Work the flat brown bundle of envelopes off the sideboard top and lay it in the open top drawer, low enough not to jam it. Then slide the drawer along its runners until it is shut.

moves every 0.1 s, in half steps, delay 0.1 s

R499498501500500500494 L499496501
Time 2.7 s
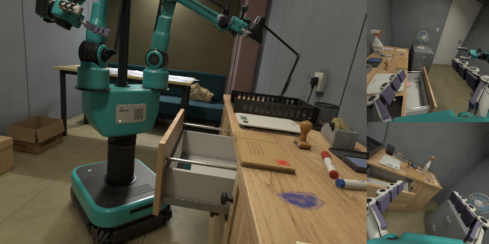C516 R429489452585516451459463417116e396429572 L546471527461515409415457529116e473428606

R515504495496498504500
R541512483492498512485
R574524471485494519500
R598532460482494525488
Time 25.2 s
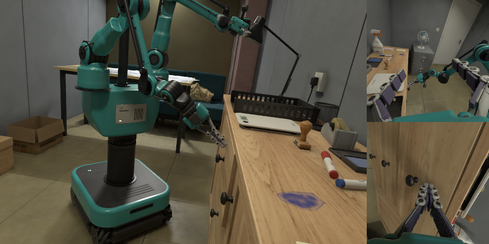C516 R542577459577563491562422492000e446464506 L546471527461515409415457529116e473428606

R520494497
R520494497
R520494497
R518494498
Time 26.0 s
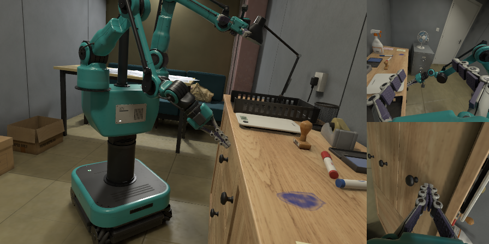C516 R545577459577563491563423492000e446465507 L546471527461515409415457529116e473428606

R500496500
hold
hold
R479488502499500499514
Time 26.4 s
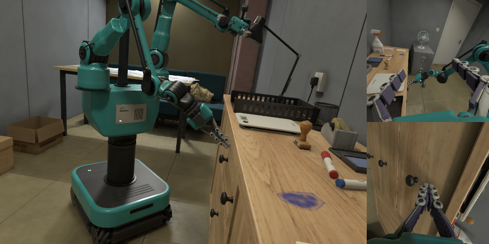C516 R545577459577563491562422492000e447465507 L546471527461515409415457529116e473428606

R455476507499500499538
R428456509500500506500
R415436511502500513540
R417420510502500521540
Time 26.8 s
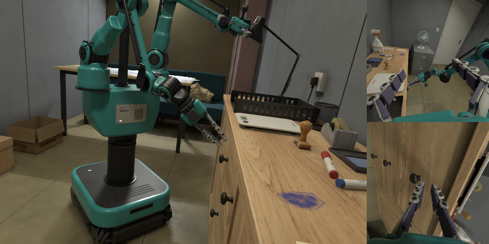C516 R536572460576565491564424492040e441457509 L546471527461515409415457529116e473428606

R422408509504500525540
R428404509505500530540
R432404511504502531539
R441418507502502527500
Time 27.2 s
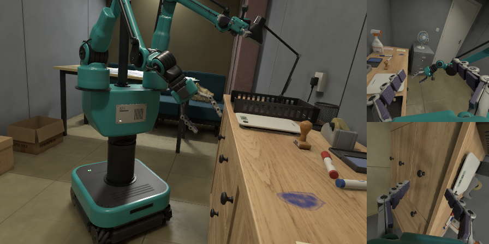C516 R524558461566575492574434491096e431446516 L546471527461515409415457529116e473428606

R453434506502500521500
R472460504
R487480502500500506500
hold
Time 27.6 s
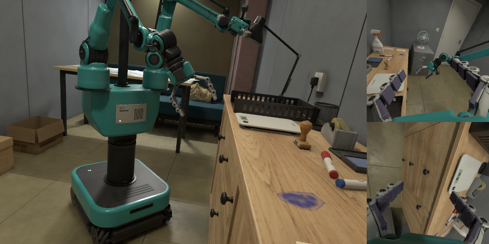C516 R517548462556582493582443490116e421438525 L546471527461515409415457529116e473428606

hold
R499496499
hold
hold
hold
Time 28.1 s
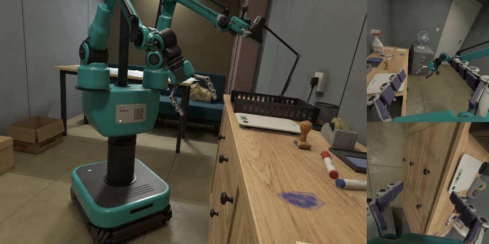C516 R517548462556583493582444490116e421438525 L546471527461515409415457529116e473428606

hold
hold
hold
hold
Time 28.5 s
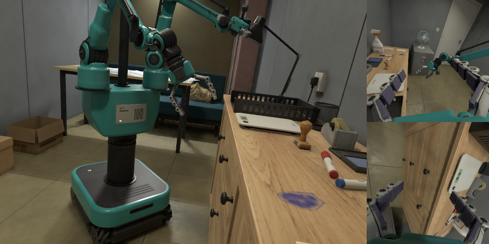C516 R517548462556583493582444490116e421438525 L546471527461515409415457529116e473428606

hold
hold
hold
hold
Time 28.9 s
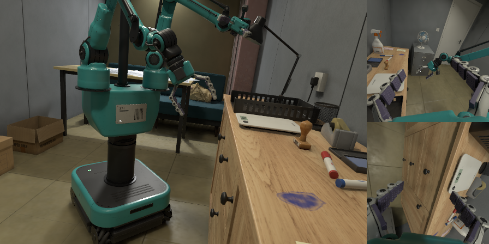C516 R517548462556583493582444490116e421438525 L546471527461515409415457529116e473428606

done
